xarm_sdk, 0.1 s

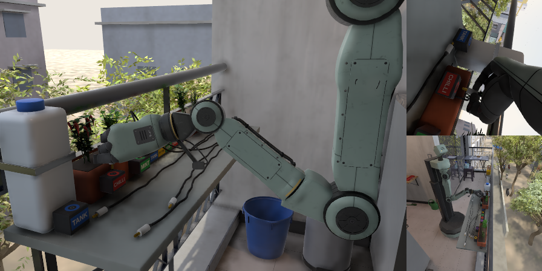R 519 258 105, 91 4 -41, -2 100 4, 0, tips 22 42 128, 24 67 131, 8 54 76, -14 52 67. Base. Camera -155 613 371, 68 -68 -28, -70 -71 0
arm.set_servo_cartesian([518.6, 258.1, 104.8, 174.1, 65.6, 175.7])
arm.set_gripper_position(0)
arm.move_thumb(22.3, 42.4, 128.2)
arm.move_index(24.5, 67.5, 130.9)
arm.move_middle(8.1, 54.3, 75.6)
arm.move_ring(-13.5, 51.7, 67.2)
base.move(0.0, 0.0, 0.0)

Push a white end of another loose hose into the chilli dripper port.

arm.set_servo_cartesian([518.4, 257.7, 104.7, 174.3, 65.9, 176.1])
arm.set_gripper_position(2)
arm.move_thumb(24.3, 51.8, 123.7)
arm.move_index(26.5, 58.0, 125.4)
arm.move_middle(8.1, 54.2, 74.6)
arm.move_ring(-13.5, 52.7, 66.2)
